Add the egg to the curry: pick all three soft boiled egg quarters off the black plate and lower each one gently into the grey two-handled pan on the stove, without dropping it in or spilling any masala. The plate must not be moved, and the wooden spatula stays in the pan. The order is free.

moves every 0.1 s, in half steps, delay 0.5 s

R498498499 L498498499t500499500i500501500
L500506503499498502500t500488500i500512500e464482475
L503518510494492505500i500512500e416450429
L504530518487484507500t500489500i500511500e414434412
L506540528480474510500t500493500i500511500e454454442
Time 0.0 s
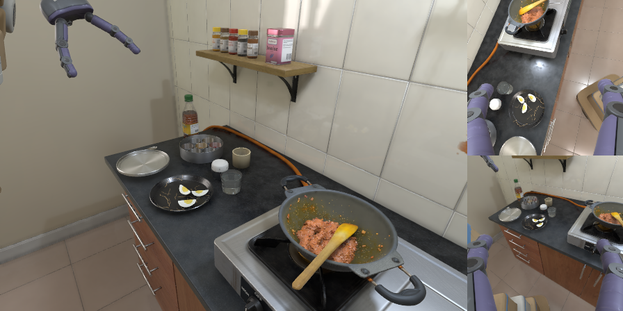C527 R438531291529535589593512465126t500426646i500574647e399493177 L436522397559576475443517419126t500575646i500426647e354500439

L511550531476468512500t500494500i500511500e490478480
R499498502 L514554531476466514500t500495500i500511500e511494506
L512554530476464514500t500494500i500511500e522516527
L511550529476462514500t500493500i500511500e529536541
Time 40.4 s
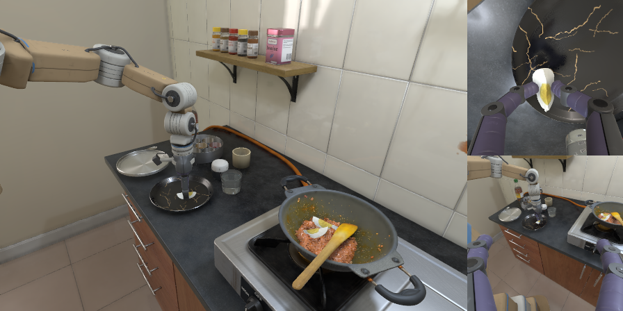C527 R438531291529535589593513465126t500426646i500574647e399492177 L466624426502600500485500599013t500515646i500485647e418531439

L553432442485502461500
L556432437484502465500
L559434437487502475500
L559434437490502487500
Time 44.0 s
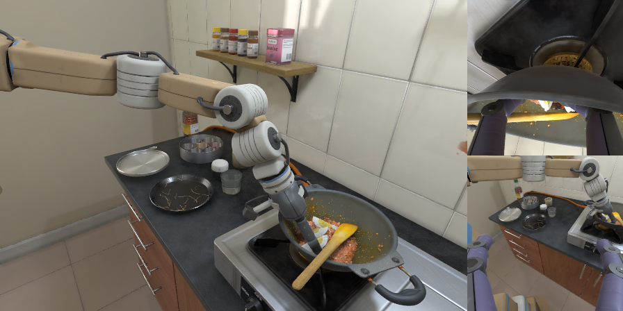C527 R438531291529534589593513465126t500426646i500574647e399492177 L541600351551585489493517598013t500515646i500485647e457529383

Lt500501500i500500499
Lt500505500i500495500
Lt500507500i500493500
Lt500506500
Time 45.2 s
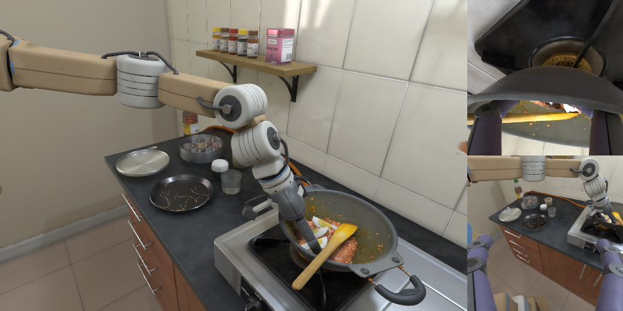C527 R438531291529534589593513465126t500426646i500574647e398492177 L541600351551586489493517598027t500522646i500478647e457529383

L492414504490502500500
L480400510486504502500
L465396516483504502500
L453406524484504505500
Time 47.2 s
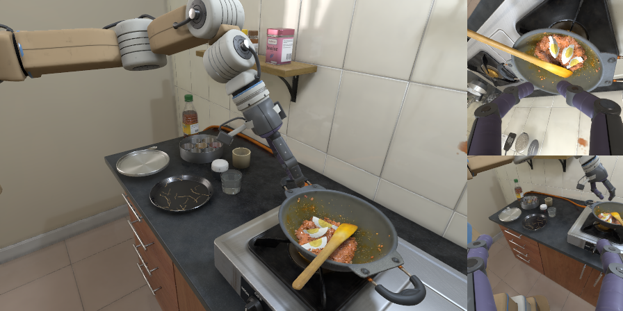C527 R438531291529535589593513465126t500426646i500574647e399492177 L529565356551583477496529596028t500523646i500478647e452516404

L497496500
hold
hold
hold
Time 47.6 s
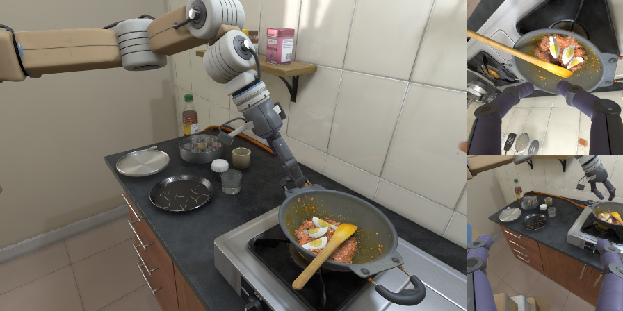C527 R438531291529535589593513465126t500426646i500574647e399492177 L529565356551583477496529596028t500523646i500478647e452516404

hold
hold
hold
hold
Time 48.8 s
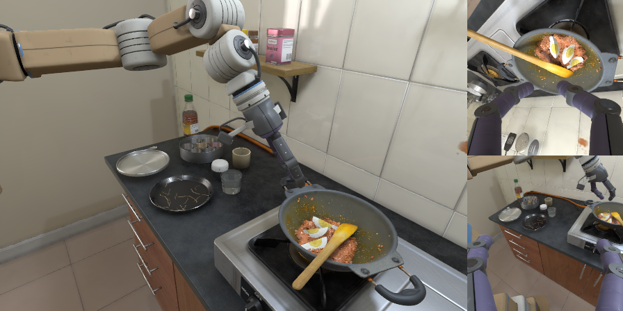C527 R438531291529535589593513465126t500426646i500574647e399492177 L529565356551583477496529596028t500523646i500478647e452516404

hold
hold
hold
hold
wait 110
done
